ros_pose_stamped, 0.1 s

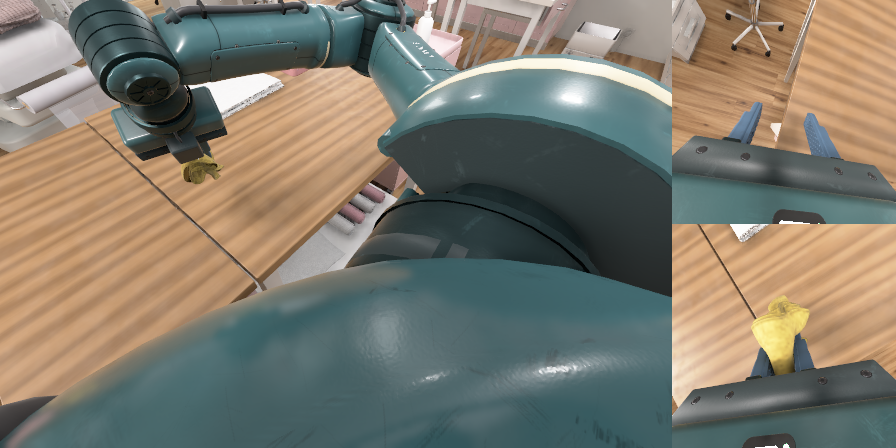R 454 -205 981, 45 -22 -87, -43 -90 1, 21. L 419 235 940, 57 -1 -82, 0 -100 2, 60. Base. Head -54 54. Camera 72 -59 1265, 34 -48 -81, -81 -58 0
right_pose: {position: {x: 0.4544, y: -0.2053, z: 0.9813}, orientation: {x: 0.943, y: -0.210, z: 0.250, w: 0.061}}
right_gripper: {position: 0.0212}
left_pose: {position: {x: 0.4190, y: 0.2348, z: 0.9402}, orientation: {x: 0.955, y: 0.004, z: 0.298, w: 0.009}}
left_gripper: {position: 0.0595}
base: {forward: 0.0000, left: 0.0000, turn_left: 0.000}
head: {pan: -0.950, tilt: 0.948}

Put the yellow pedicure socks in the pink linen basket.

right_pose: {position: {x: 0.4545, y: -0.2057, z: 0.9812}, orientation: {x: 0.943, y: -0.210, z: 0.250, w: 0.061}}
right_gripper: {position: 0.0126}
left_pose: {position: {x: 0.4191, y: 0.2345, z: 0.9403}, orientation: {x: 0.955, y: 0.004, z: 0.298, w: 0.009}}
base: {forward: -0.0029, left: -0.0060, turn_left: 0.008}
head: {pan: -0.948, tilt: 0.948}
